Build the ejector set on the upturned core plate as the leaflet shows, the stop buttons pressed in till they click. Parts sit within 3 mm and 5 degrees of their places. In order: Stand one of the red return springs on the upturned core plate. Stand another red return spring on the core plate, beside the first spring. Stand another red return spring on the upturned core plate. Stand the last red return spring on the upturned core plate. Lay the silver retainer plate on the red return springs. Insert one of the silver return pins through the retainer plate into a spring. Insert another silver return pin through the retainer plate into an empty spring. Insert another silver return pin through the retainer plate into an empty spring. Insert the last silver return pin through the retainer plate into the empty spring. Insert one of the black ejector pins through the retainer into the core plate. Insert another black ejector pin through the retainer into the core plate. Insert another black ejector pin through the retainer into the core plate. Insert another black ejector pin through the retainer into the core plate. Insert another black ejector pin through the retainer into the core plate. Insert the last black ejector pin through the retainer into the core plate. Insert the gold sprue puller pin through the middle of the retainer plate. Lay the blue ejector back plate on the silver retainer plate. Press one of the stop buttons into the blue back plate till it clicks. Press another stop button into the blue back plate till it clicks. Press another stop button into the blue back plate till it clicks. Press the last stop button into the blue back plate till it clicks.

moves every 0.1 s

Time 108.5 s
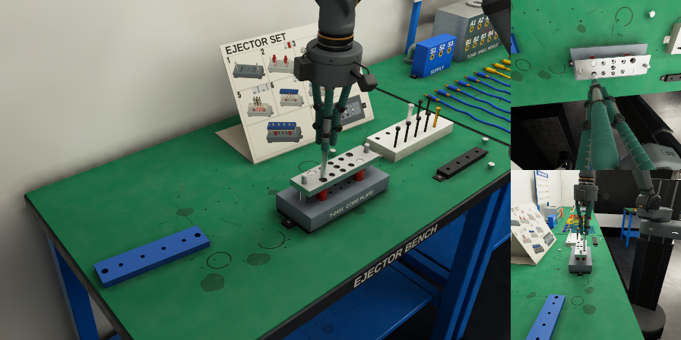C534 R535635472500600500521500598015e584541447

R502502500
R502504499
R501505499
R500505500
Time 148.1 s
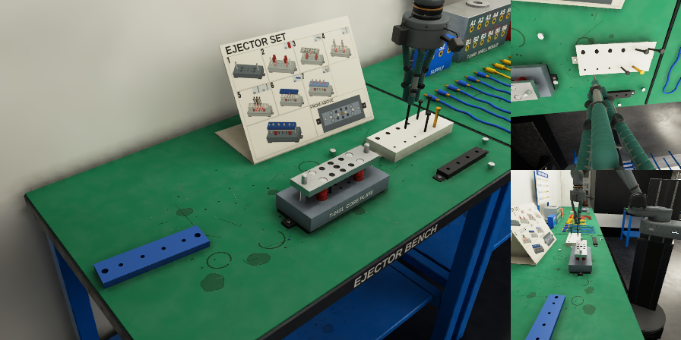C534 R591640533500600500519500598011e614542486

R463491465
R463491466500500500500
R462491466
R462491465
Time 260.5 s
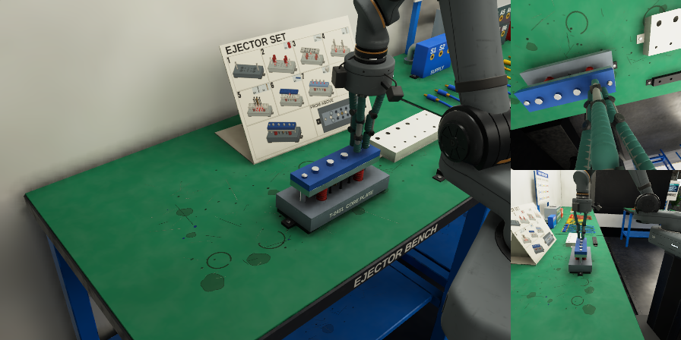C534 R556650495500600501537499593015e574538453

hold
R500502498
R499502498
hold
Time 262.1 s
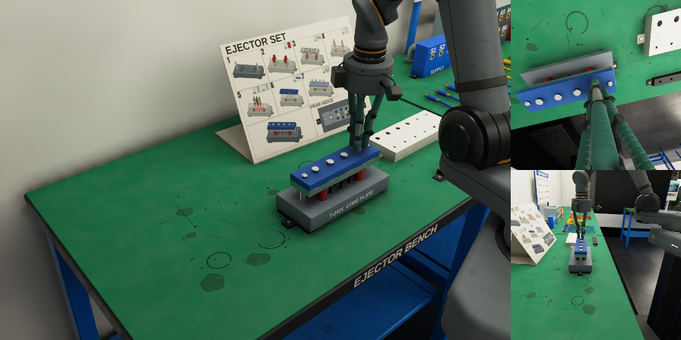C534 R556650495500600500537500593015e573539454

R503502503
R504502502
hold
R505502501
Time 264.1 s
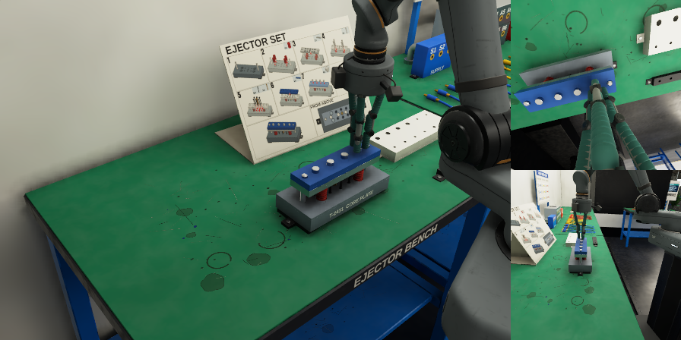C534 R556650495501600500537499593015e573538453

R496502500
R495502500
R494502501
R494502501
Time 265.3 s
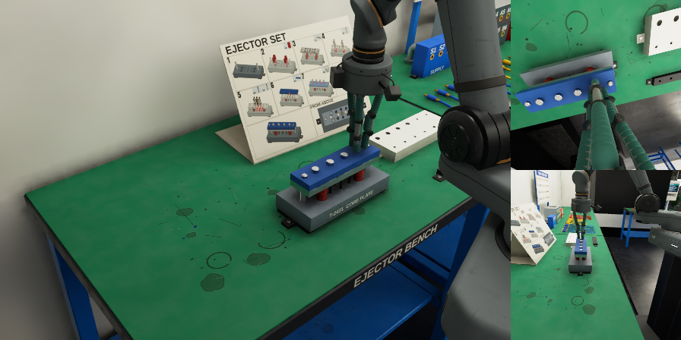C534 R556650495501600500537500593015e573539453

R499504500
R498506500
hold
R498505500
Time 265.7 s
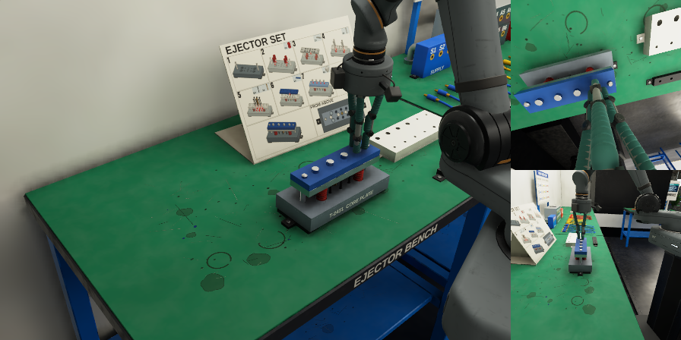C534 R556650495501600500538500593015e573539454

R498503500500499501500
R498501500
R498499500
R498498500500500500500
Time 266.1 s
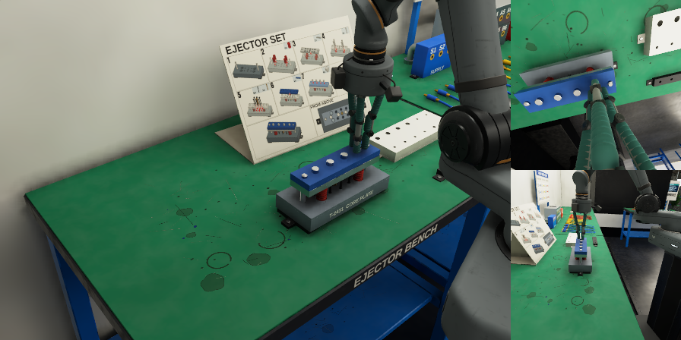C534 R556650495501600500537500593015e573539454

hold
hold
R498498500500500501510
R498499500500500501507
hold
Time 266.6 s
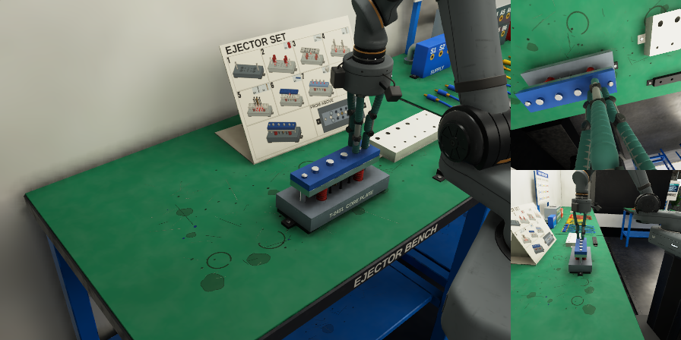C534 R556650495500600500537500593019e573538453

hold
hold
hold
hold
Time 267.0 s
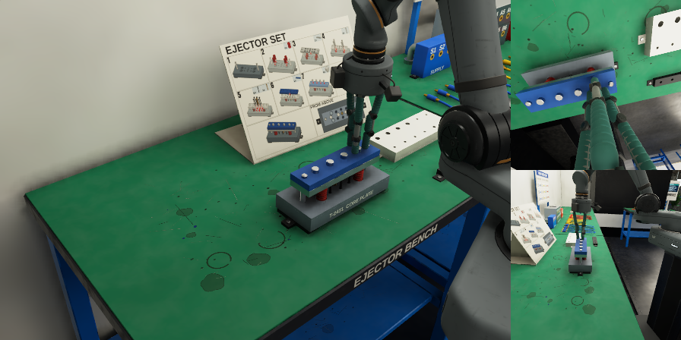C534 R555650495500600500537500593022e573538453

R500498500
R500495500
R500486500
R500477498500500499540
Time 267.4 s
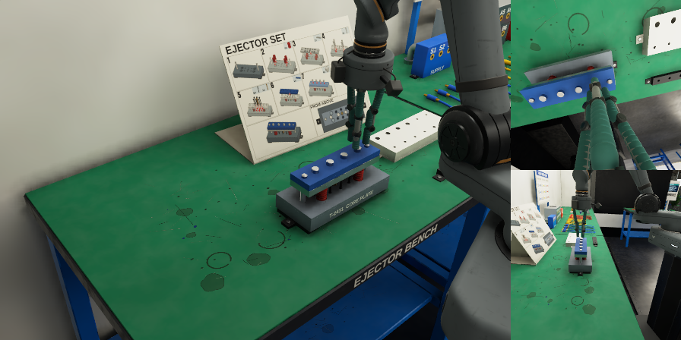C534 R555645495500600500537500593022e574537452

R500469491500500499540
R499465482500500500540
R498465474500500500540
R499467469500500500540
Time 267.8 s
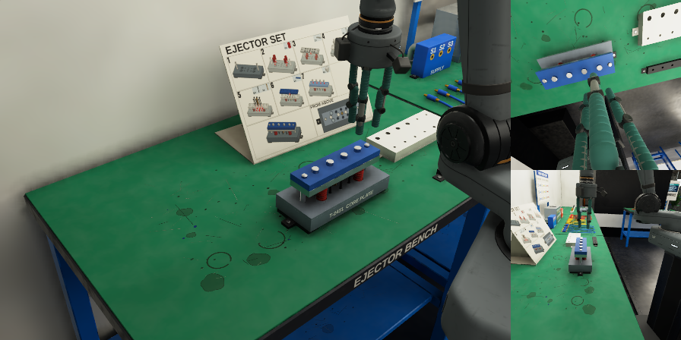C534 R555630486500600501537499593046e578533440

R498470467499500500540
R498472467499500499540
R498476472499500499540
R499482479499500499540
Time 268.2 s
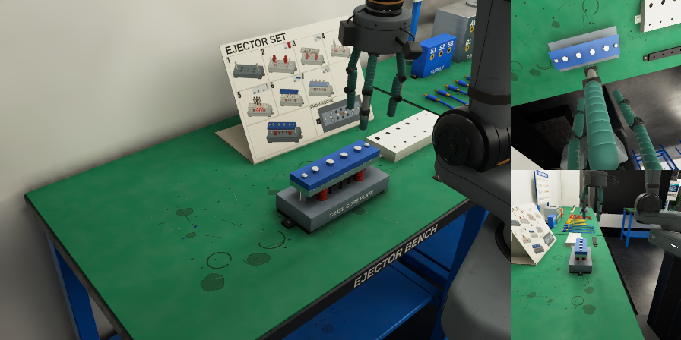C534 R554619473500600502537499593082e582530424

R500490488499500500540
R499495494499500500540
R499498497499500500533
hold
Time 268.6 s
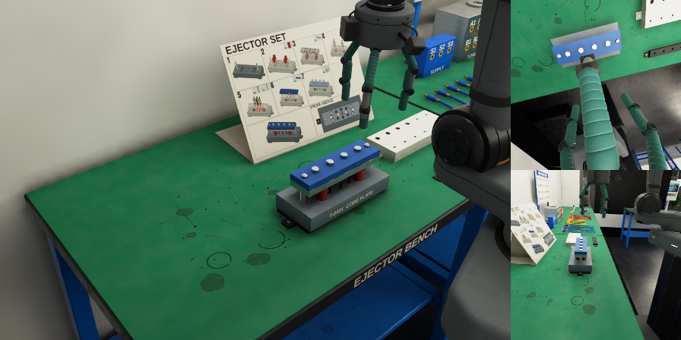C534 R554616471500600501537499593113e584530421

hold
hold
hold
hold
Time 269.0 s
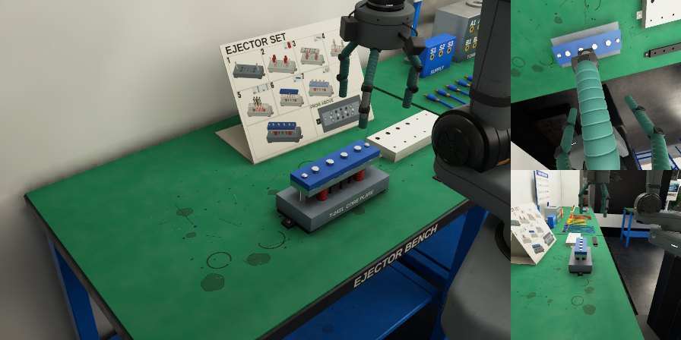C534 R554617471500600501537499593128e584530421

hold
hold
hold
hold
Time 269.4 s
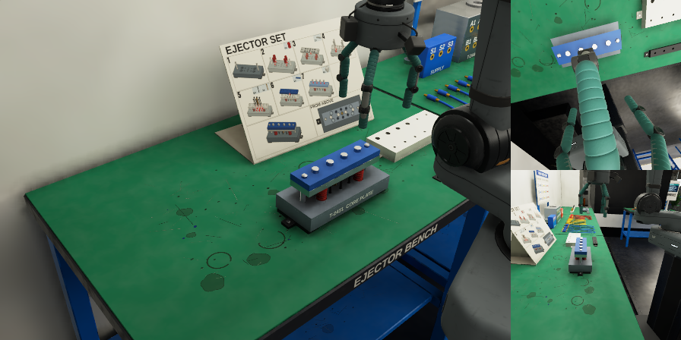C534 R554617471500600501537499593128e584530421

hold
hold
hold
hold
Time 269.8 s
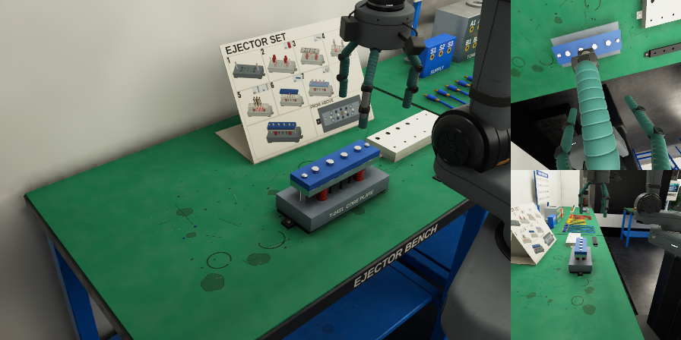C534 R554617471500600501537499593128e584530421

done
